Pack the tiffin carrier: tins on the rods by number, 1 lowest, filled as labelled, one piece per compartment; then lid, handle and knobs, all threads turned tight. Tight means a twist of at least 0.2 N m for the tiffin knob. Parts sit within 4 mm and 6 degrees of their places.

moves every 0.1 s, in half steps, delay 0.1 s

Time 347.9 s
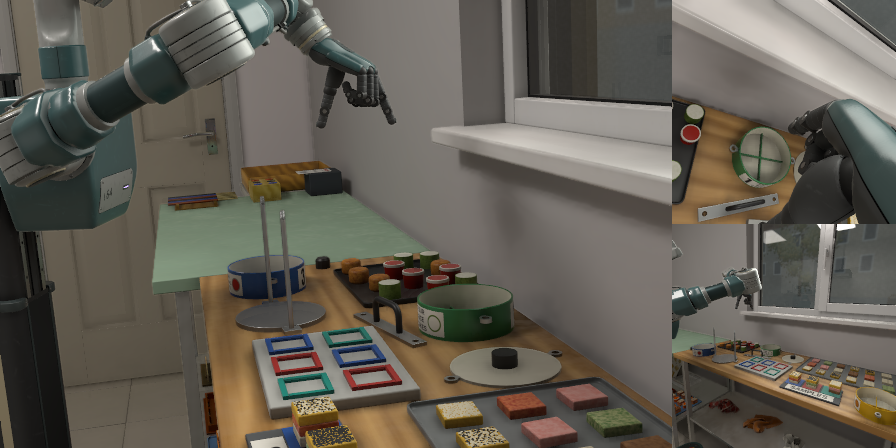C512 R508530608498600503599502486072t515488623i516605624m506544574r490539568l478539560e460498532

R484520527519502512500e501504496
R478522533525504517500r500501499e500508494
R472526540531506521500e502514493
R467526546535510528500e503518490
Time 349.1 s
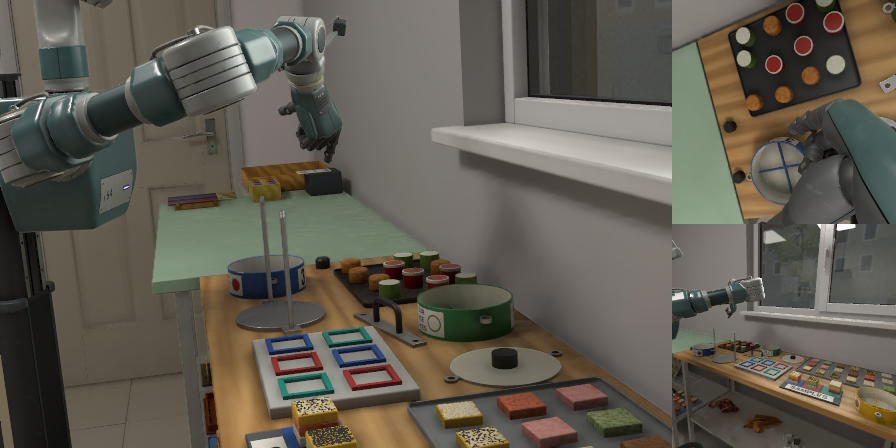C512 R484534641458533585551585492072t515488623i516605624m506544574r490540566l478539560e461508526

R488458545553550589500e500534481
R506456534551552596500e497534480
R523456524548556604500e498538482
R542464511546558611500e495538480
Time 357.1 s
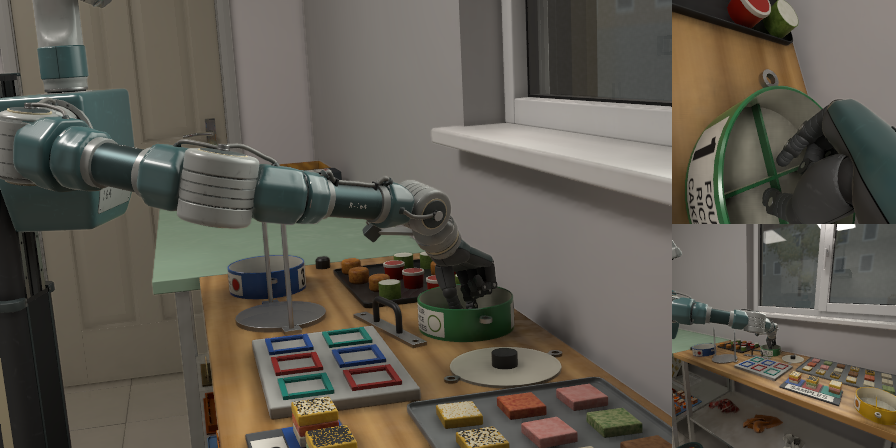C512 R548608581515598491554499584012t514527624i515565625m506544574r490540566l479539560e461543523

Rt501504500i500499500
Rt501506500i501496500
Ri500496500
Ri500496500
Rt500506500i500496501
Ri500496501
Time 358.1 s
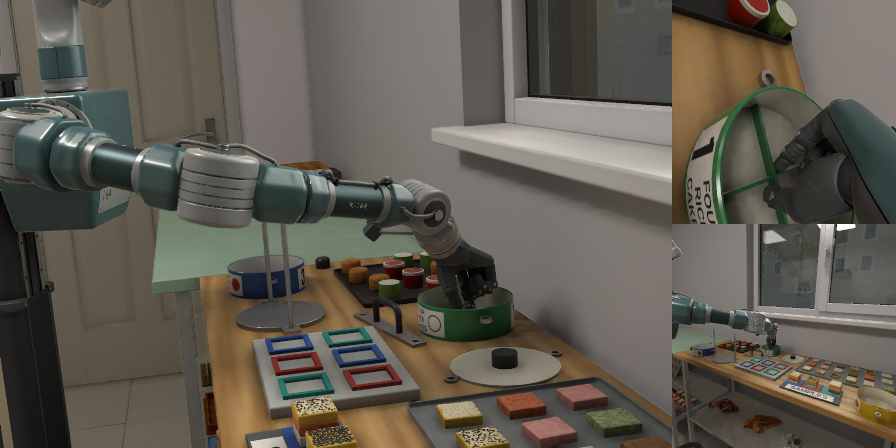C512 R548608581516598492554499584005t514531625i516558626m506544574r490540566l479539560e461543523

Rt501512498i501494498m500500499r500500499l500500499
Rt501516496i501492496m500500497r500500497l501500497
R496510501t501513497
Rt502512497i502490497m500500497r500500497
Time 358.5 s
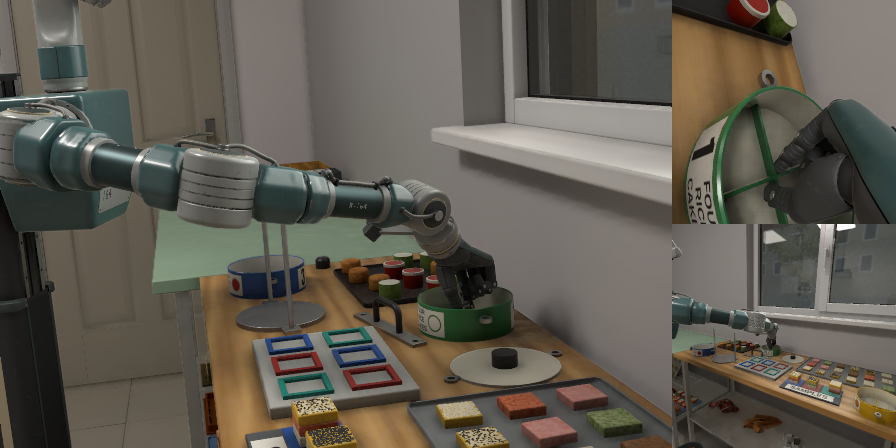C512 R548608581516598492554499584003t514532625i516556626m506544573r490540565l479539559e461543523

Rm500500497r500500497l501500497
hold
Rt501512497m500500497r500500497
R496506501m500500497r500501497l500500498
R496492501
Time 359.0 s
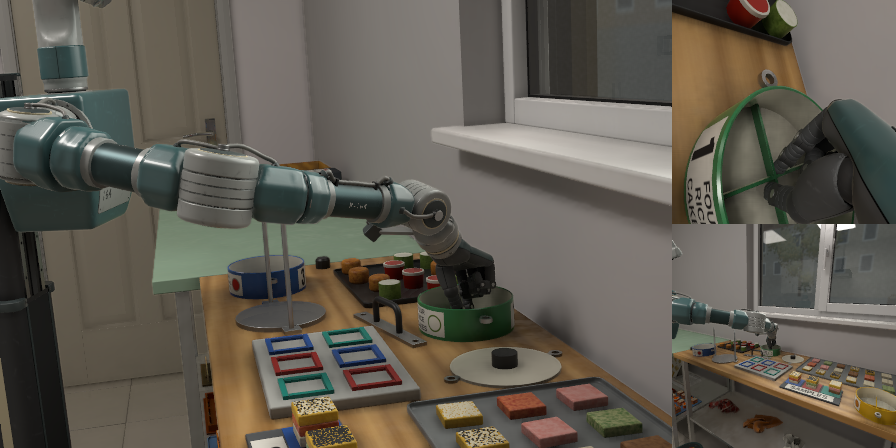C512 R548608581516598492554499584002t515533625i517555626m506544569r490540561l479539555e461543523

R496470499m500500497r500501497l500501498
R487434494500502500500e494460479
R471406485500506500500e481440458
R446408466500512500500t501509497m500501498r500501499l500501499e465440438
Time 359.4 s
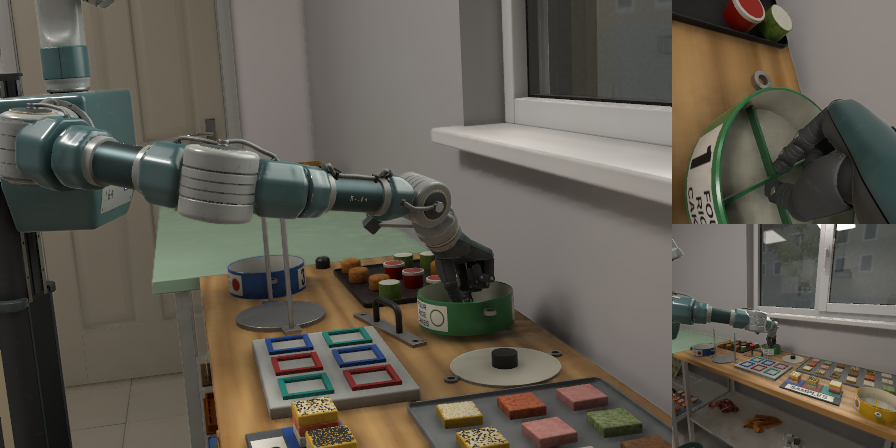C512 R547603580515599491554499584000t515535625i517556626m506544565r490541557l479540552e460539520

R427428452500516500500e448452425
R418444442500518500500e436460421
R415454441500518500500r499501499l500501499e426466424
R413456442500518500500e422472430
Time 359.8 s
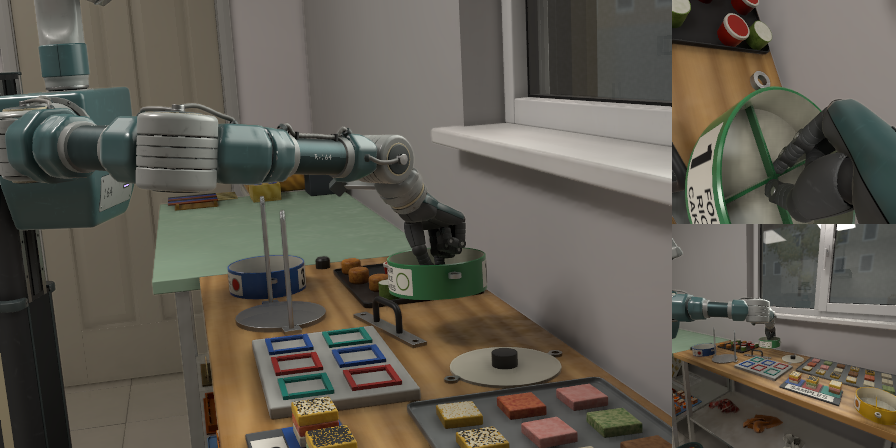C512 R531586569514598490564499577000t515535625i517556626m506545563r490542557l478541551e446526501

R413456442499518503500e418476436
R413452442499518503500e416480443
R413454442500518500500e412486449
R415454441500518500500e407492453
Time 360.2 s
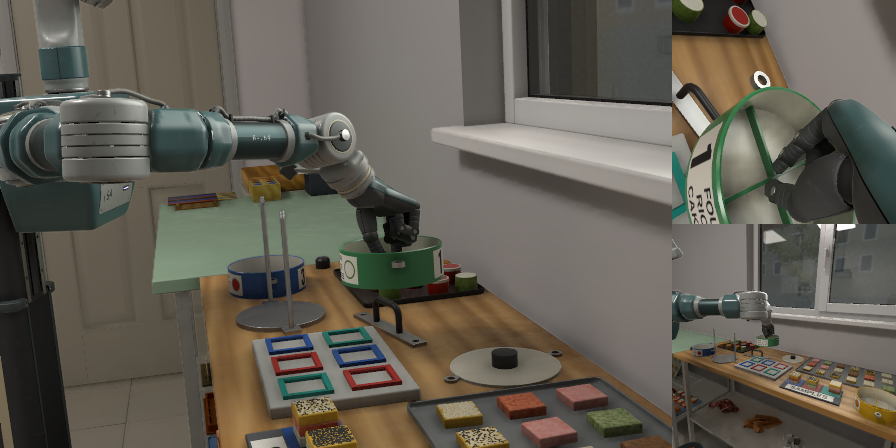C512 R516579557513598488572499569000t515535625i517556626m506545563r490542556l478542551e432523491

R415456441499518503500e407494461
R415456441499518503500e403498467
R413454442498518501500e396502471
R413454440500518500500
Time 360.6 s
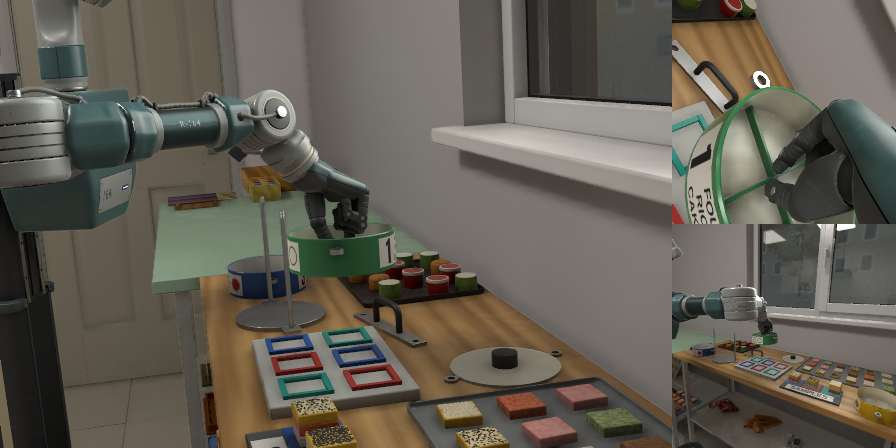C512 R498570544511598487581499559000t515535625i517556626m506545563r490542556l478542551e412521482

R415454439501518502500
R415456439499518503500
R415454441499518503500
R415454441499518503500
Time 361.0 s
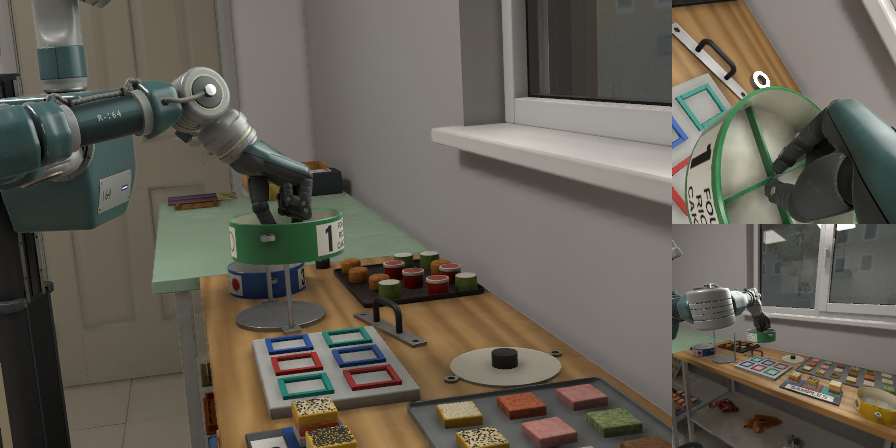C512 R477560529509598485589499546000t515535625i517556626m506545563r490542556l478542551e383526478

R415454439498518501500
R420456442498518501500
R425460446499516503500
R444468461499512503500
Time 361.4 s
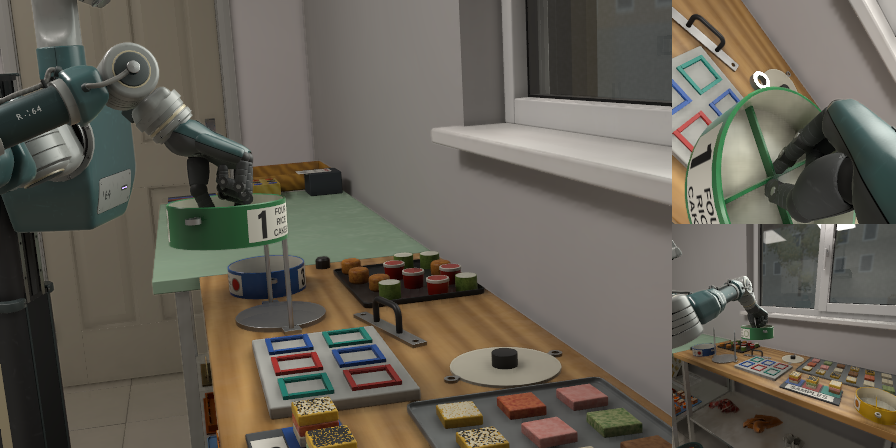C512 R462553518508598484594499535000t515535625i517556626m506545563r490542556l478542551e368532480

R461478474501508502500
R481486488
hold
R501496502498500501500
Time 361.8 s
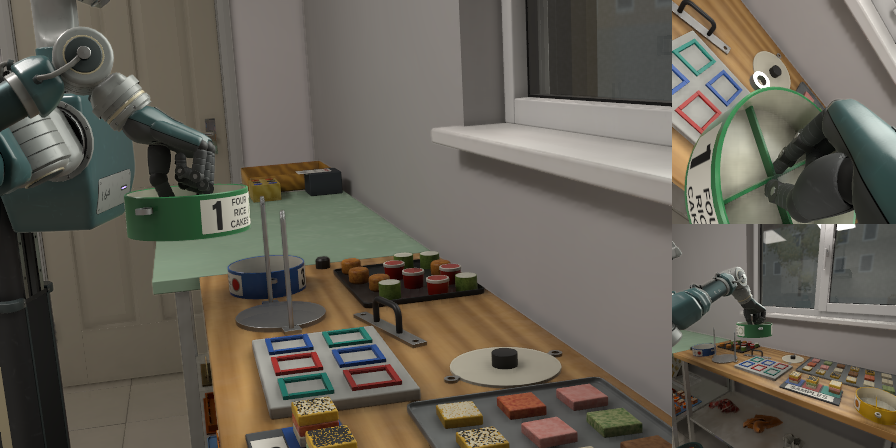C512 R453549511506599484596499529000t515535625i517556626m506545563r490542556l478542551e360535482

hold
hold
hold
B499502505
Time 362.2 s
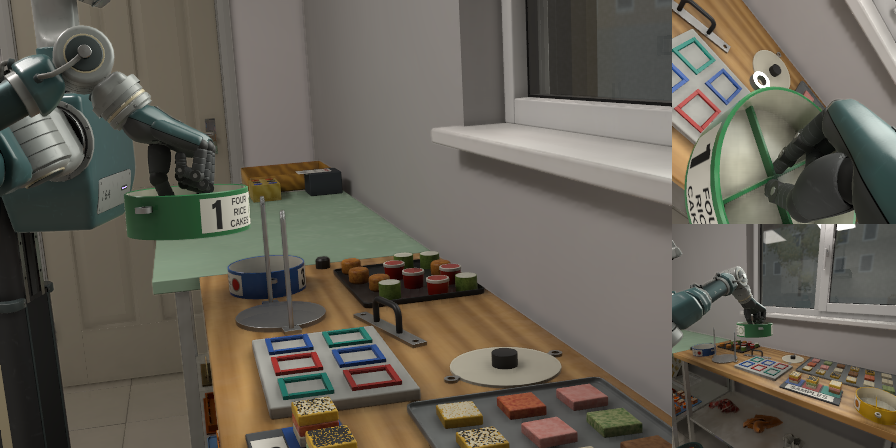C512 R453549511506598483596499529000t515535625i517556626m506545563r490542556l478542551e360535482

B496504513
B493508524
B490511534
B488514544
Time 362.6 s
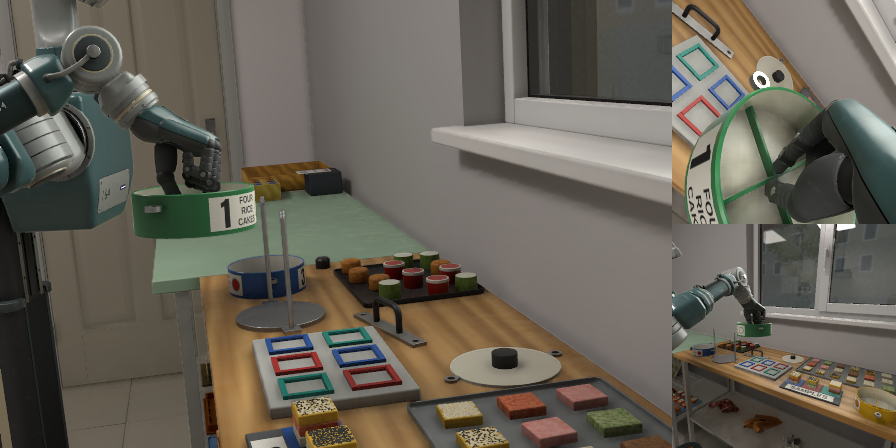C512 R455549515506598484595499532000t515535625i517556626m506545563r490542556l478542551e363535483

B485516552
B483519559
B481521566
B479522572
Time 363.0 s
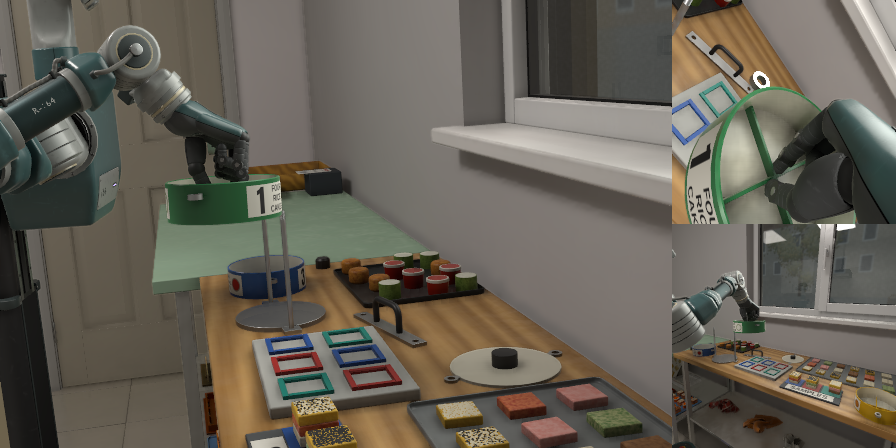C512 R463549535509598485589499546000t515535625i517556626m506545563r490542556l478542551e376535490

B477523576
B476524580
B476525582
B476525584
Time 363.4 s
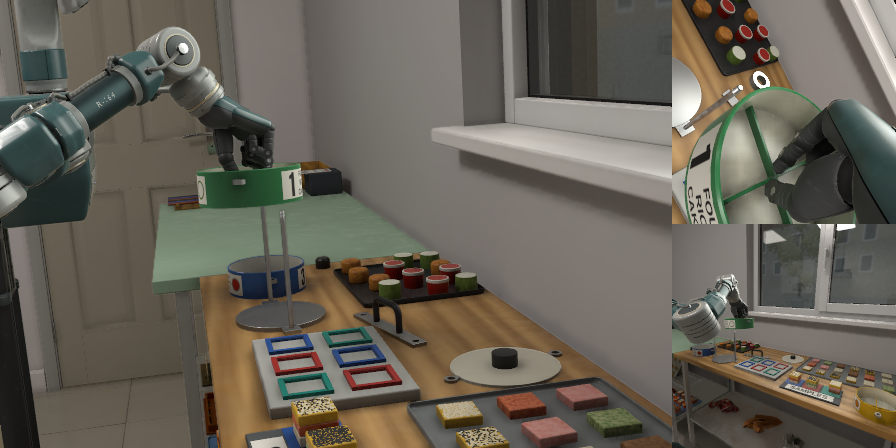C512 R468549570512598487575499567000t515535625i517556626m506545563r490542556l478542551e397535507

B476525584
B476525582
B476525579
Rt501508498i501490496r500501500 B478524576
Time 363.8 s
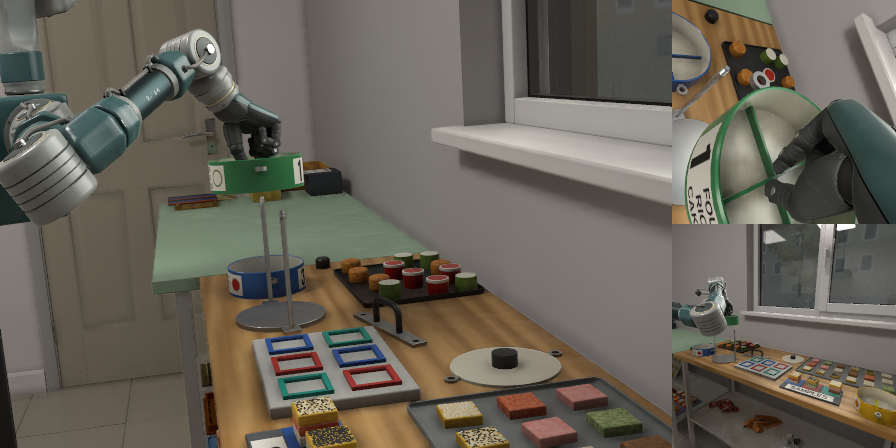C512 R465549604515598490556500583000t515535625i517556626m506545563r490542556l478542551e411535526

B479522571
B481520565
B483517558
B486515550
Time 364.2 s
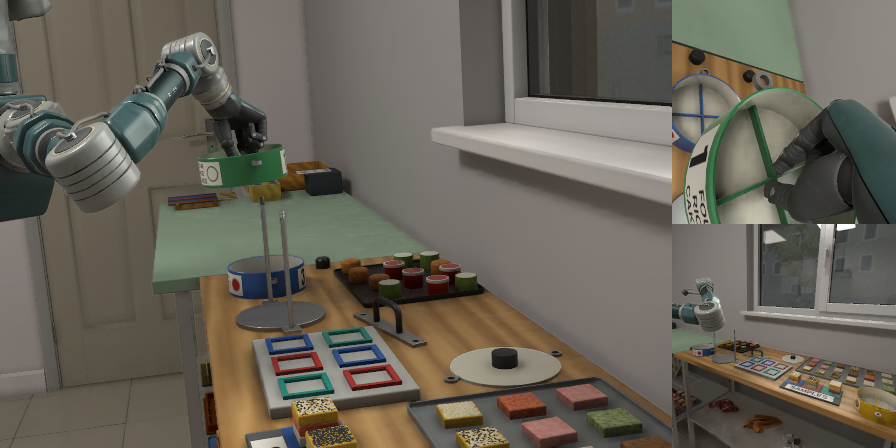C512 R457549629516598493540500591001t515534625i516555625m506545563r490543556l478542551e418535540

B489513541
B491511532
B494507523
B496504513
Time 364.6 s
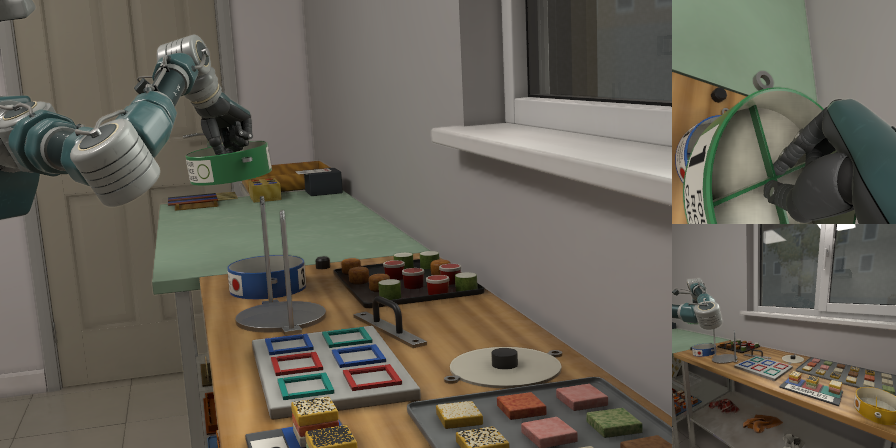C512 R449549645517598495528500596001t516534625i516554625m506545563r490543556l478542551e421535551

hold
hold
hold
hold
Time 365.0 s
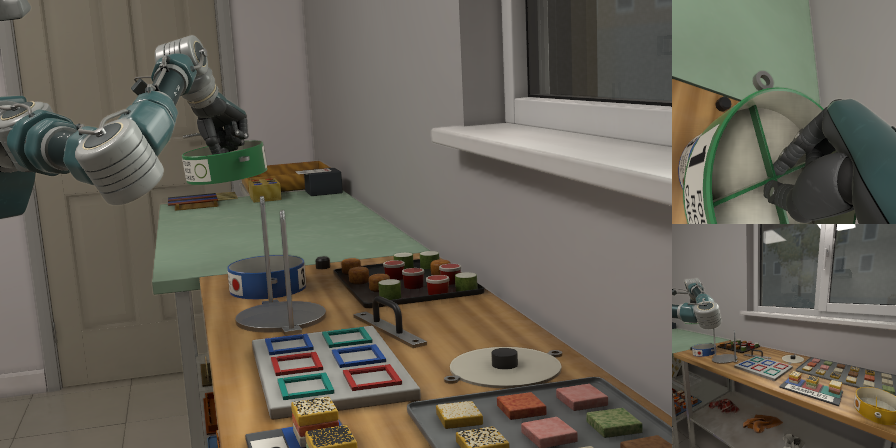C512 R447549648517598496526499596001t516534625i516554625m506545563r490543556l478542551e422535553

hold
R505494485500504500500
R516492467502508499500
R529488443503512501500
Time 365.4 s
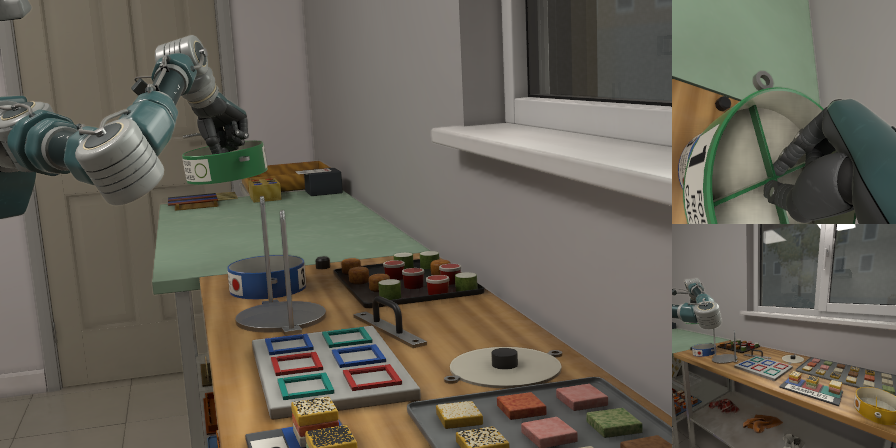C512 R448548647517598496527500596001t516534625i516554625m506545563r490543556l478542551e421536553

R540486426503516501500
R548486415503520501500e451530471
R551484410504522501500t500510497e457530479
R551484410504522501500e459526481
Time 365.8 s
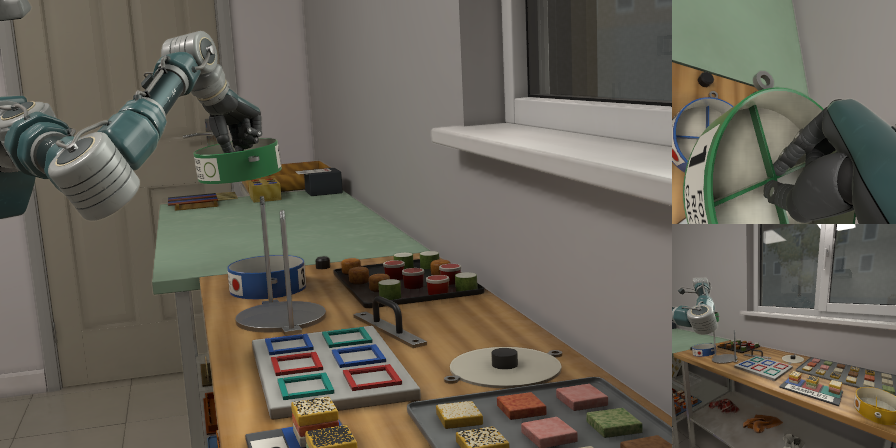C512 R456547632516599496538497593001t516534625i516554625m506545563r490543556l478542551e412540548

R549490412503522501500e464518483
R543516423500518500500e460518482
R534538441502514499500e459520485
R518544468e464518487
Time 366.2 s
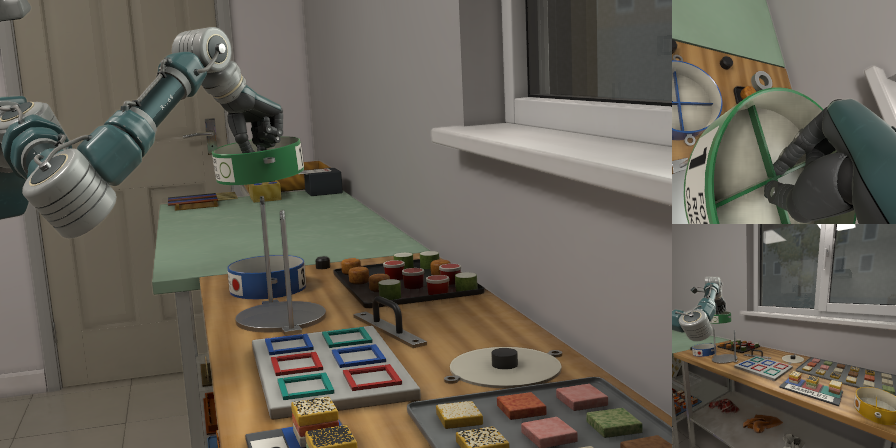C512 R467547614514599497551495586001t515534625i516554625m506545563r490543556l478542551e404545544

R505536490500504500500e476512492
R498518501e490506497
hold
R499496503
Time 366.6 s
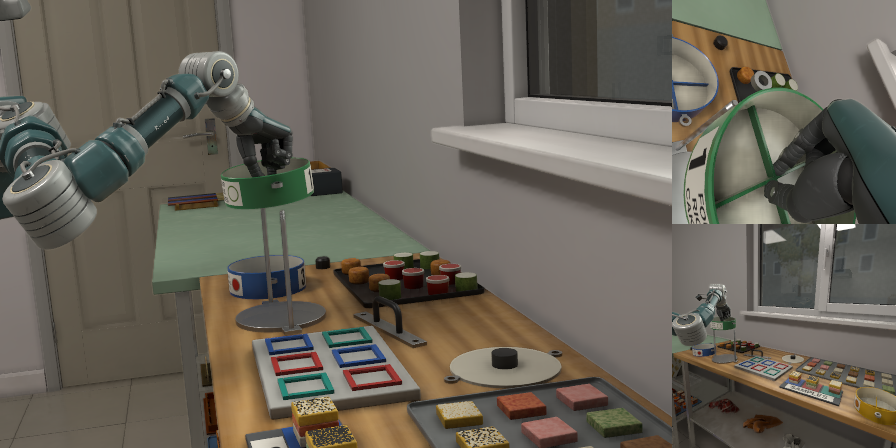C512 R470555609514599497555495584001t515534625i516555625m506545563r490543556l478542551e399547542

hold
hold
hold
R499500503497500503500
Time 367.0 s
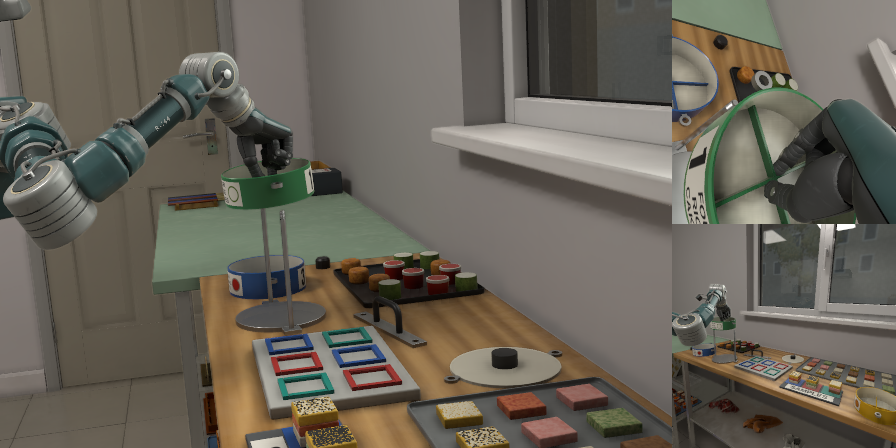C512 R470555610514599497555495584001t515534625i516554625m506545563r490543556l478542551e399547542

R501506504491498505500
R502518506490498508500
R502526506490498508500
R501528504
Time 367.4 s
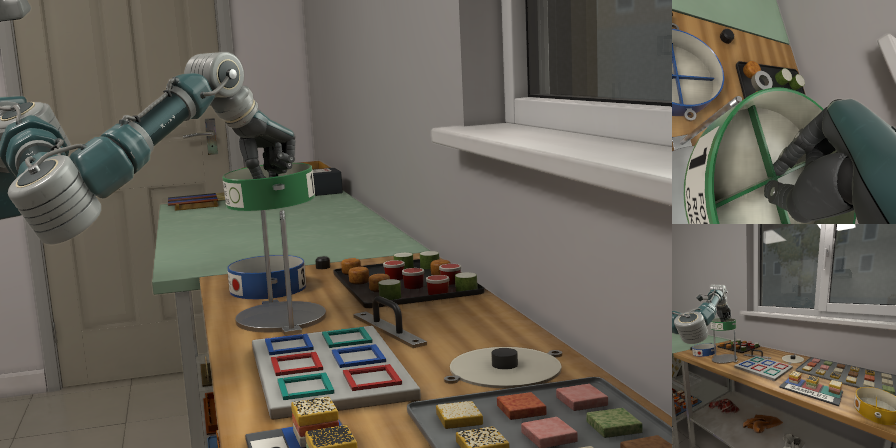C512 R470557610511599493554501584001t515534625i516555625m506545563r490543556l478542551e401545543

R498526501
R496516499500500500500
hold
hold
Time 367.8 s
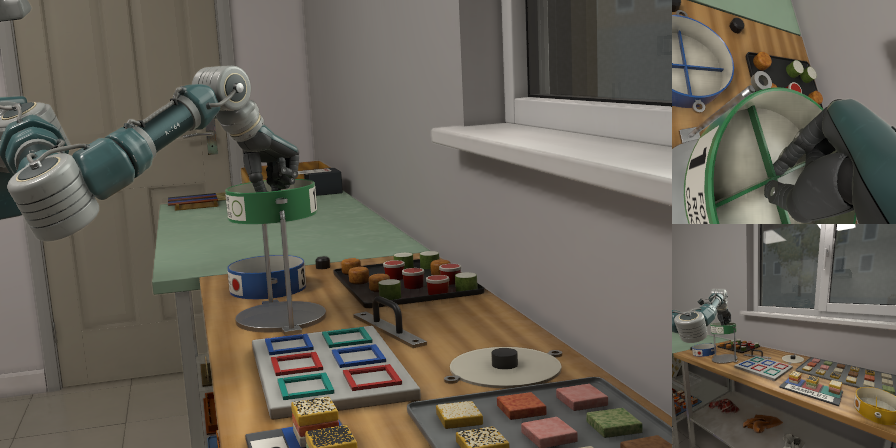C512 R471563610509599490554504584001t515534625i516555625m506545563r490543556l478542551e400545542

hold
hold
R499504503
R499510503
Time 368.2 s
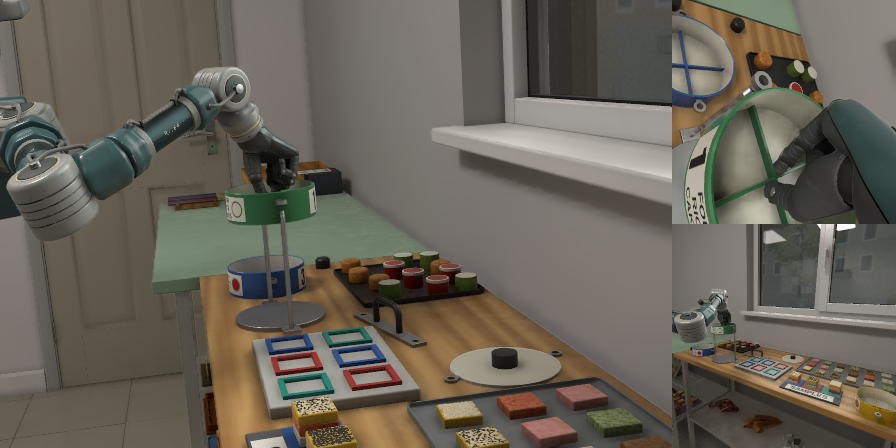C512 R471563610509599490553504584001t515534625i516555625m506545563r490543556l478542551e400545542

R498512501e499508503
R498510501500502500500
R496510501
R496510501
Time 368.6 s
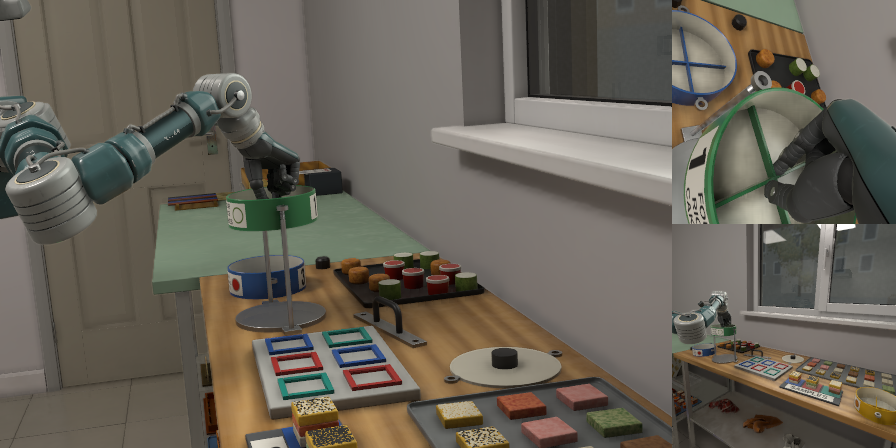C512 R471566610509599490554504584001t515534625i516555625m506545563r490543556l478542551e400546542

hold
hold
hold
R498500501
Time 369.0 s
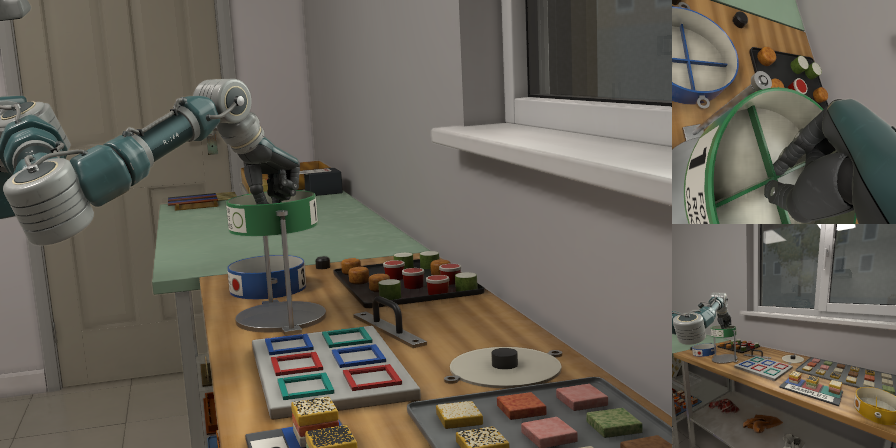C512 R471567610508599490554504584001t515534625i516555625m506545563r490543556l478542551e399546542

R498506501
R498508501501498502500
R499508503
R499508503
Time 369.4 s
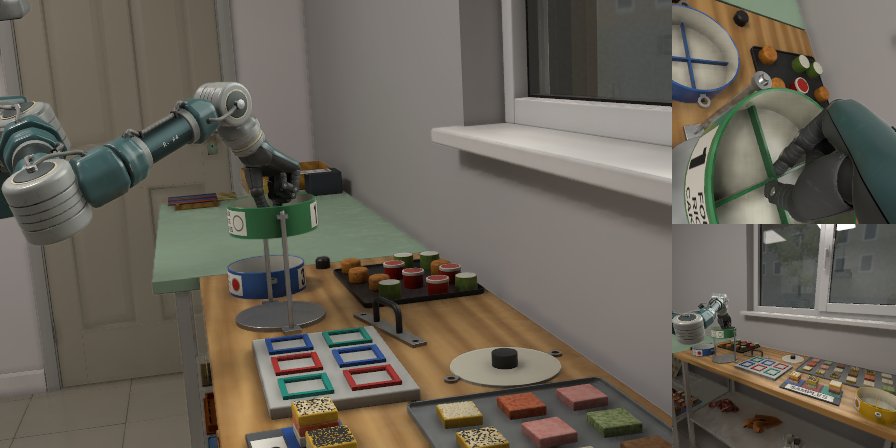C512 R471569610508599490554504584001t515534625i516555625m506545563r490543556l478542551e398546542

R497508503
R496502501
hold
hold
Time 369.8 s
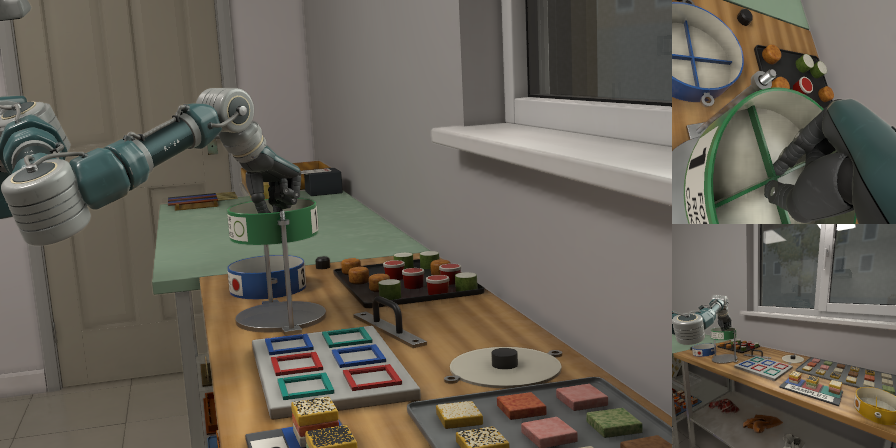C512 R471571610507599491553504584001t515534625i516555625m506545563r490543556l478542551e398546542

hold
R498514501
R498532501
R498548501e489510498
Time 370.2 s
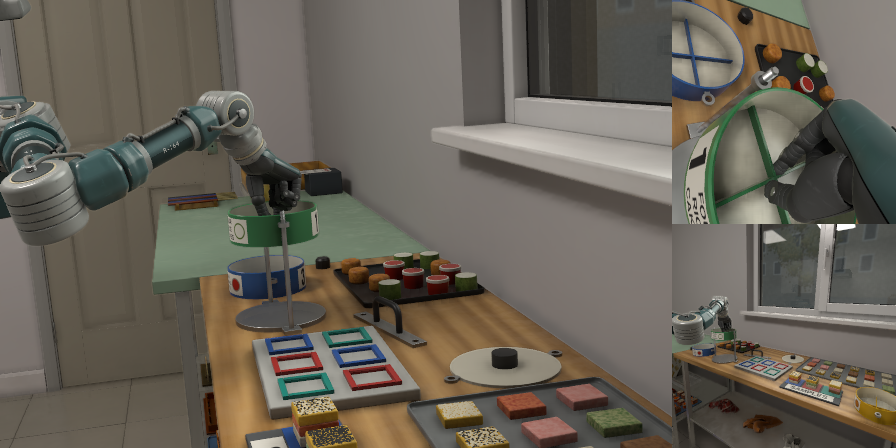C512 R471573610507599490553504584001t515534625i516555625m506545563r490543556l478542551e398546541

R499552503e489510498
R499554503e489510498
R496556501e489506498
R498556501e491508499
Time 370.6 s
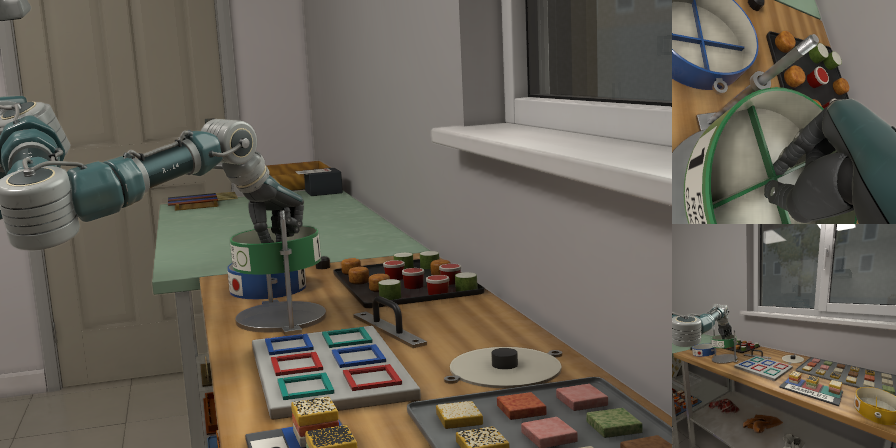C512 R471585610507599490553504584001t515534625i516555625m506545563r490543556l478542551e395548541

R498556501e494508500
R498554501499500498500e496508501
R496554501e496508501
R496546501e501504502
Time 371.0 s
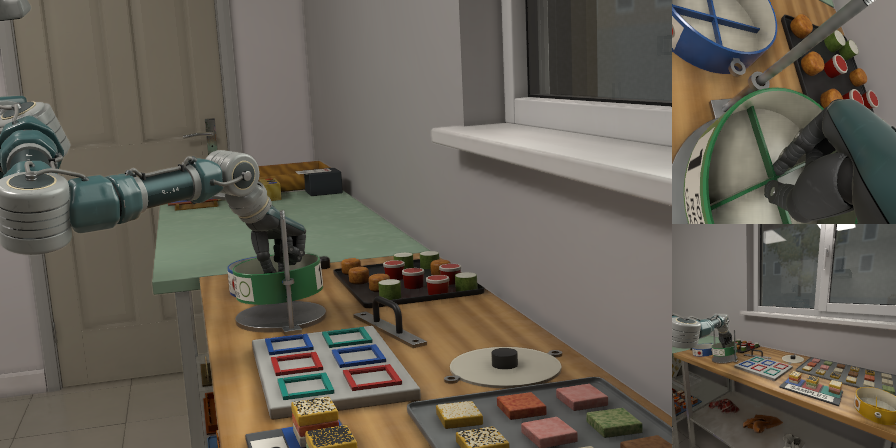C512 R471598610508599490554504584001t515534625i516555625m506545563r490543556l478542551e394549541

R499536503e503502501
R499526503e503506503
R498518501t500507498i501493498
Rt500502499i500498499
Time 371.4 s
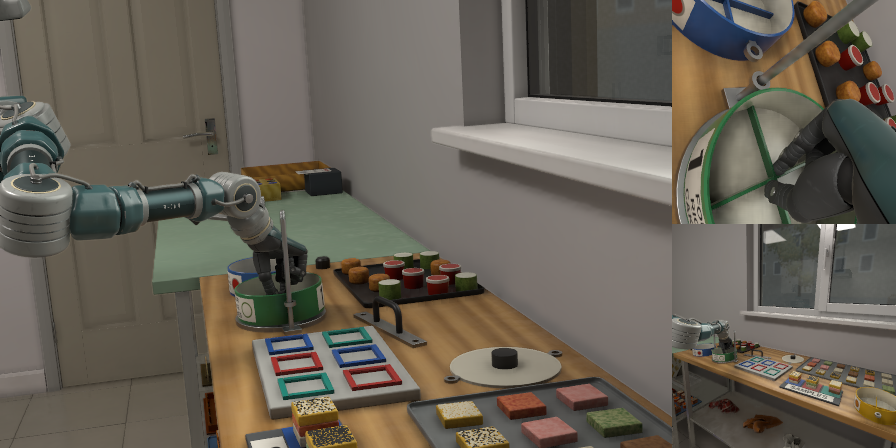C512 R471606610508599490554504584001t515534625i516555625m506545563r490543556l478542551e394550541

Rt500499500i500501500
Rt500498500i500501500
Rt500498500i500502500
Rt500497500i500502500
Rt500495500i499507500m500500502r500499501l500499501
Rt500497500i499508499m500501504r500500503
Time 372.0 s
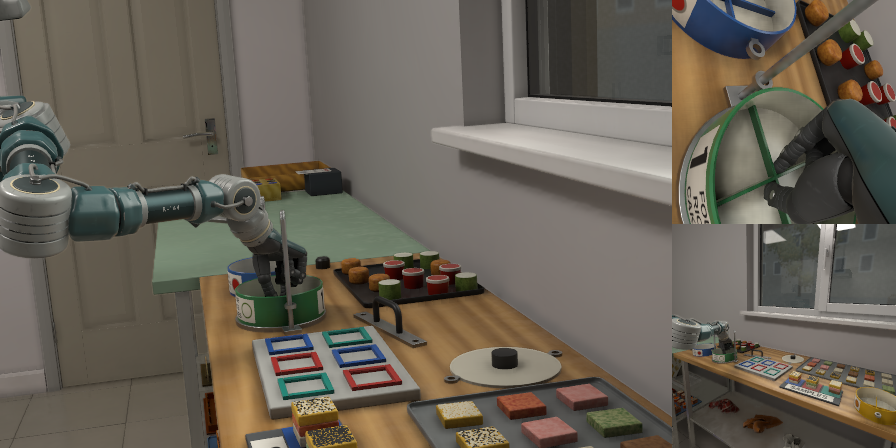C512 R471606610508599490554504584005t515532625i516557626m506545563r490543556l478542551e393551541

Rt500499500i499506500m500499507r500498506l501498505
Ri499502500m500499504r500499504l501499504
Rm500497505r500498506l501498504
Ri500499500m500499504r500499505l500499505
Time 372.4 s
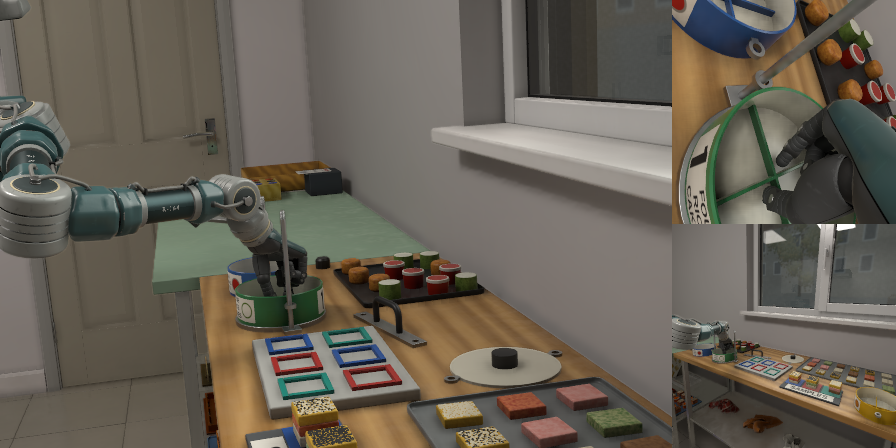C512 R471606610508599490554504584010t515529625i515565626m506544569r490541561l479540555e393551541

Rr500499503
Rr500500502
Rm500501502
R499496503
R499482503
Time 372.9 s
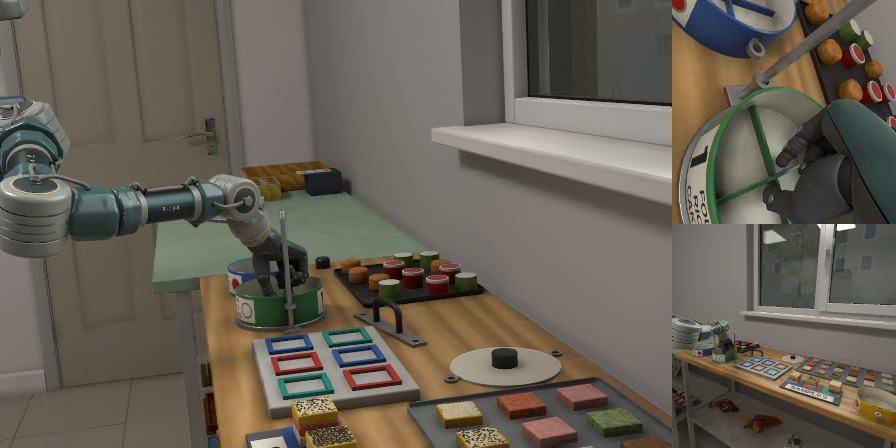C512 R471606610508599490554504584010t515529625i515564626m507543573r490540566l478539559e393551541

R499464503
R506438506498502501500e513492502
R519420510497504499500t500498500i500502500e525490506
R543422521497508497500t500493500i500508500e549480512
